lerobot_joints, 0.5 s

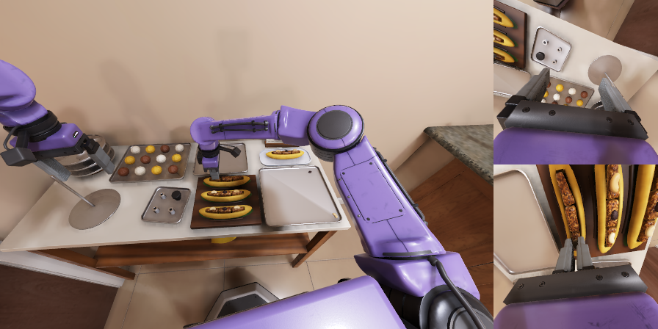R joints 111 4 59 72 -35 -84 0, 545 13 84, 0 1 -100, -99 16 0, 11. L joints 168 16 0 98 7 -84 27, 480 320 265, 0 0 -100, 0 100 0, 94. Torso joints 677. Base. Camera 127 -17 591, 65 -15 -74, -22 -98 0
{"right_j1.pos": 111.4, "right_j2.pos": 4.4, "right_j3.pos": 59.3, "right_j4.pos": 72.0, "right_j5.pos": -34.8, "right_j6.pos": -84.5, "right_j7.pos": 0.2, "right_grip.pos": 12, "left_j1.pos": 168.4, "left_j2.pos": 16.5, "left_j3.pos": 0.5, "left_j4.pos": 98.3, "left_j5.pos": 6.9, "left_j6.pos": -83.7, "left_j7.pos": 27.1, "left_grip.pos": 100, "t1.pos": 676.7, "forward.pos": 0.0, "left.pos": 0.0, "turn_left.pos": 0.0}

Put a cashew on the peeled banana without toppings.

{"right_j1.pos": 110.6, "right_j2.pos": 4.3, "right_j3.pos": 59.0, "right_j4.pos": 71.8, "right_j5.pos": -35.4, "right_j6.pos": -83.6, "right_j7.pos": -0.7, "right_grip.pos": 28, "left_j1.pos": 168.4, "left_j2.pos": 16.5, "left_j3.pos": 0.5, "left_j4.pos": 98.3, "left_j5.pos": 6.9, "left_j6.pos": -83.7, "left_j7.pos": 27.1, "left_grip.pos": 100, "t1.pos": 676.7, "forward.pos": -0.1, "left.pos": 0.0, "turn_left.pos": 0.0}
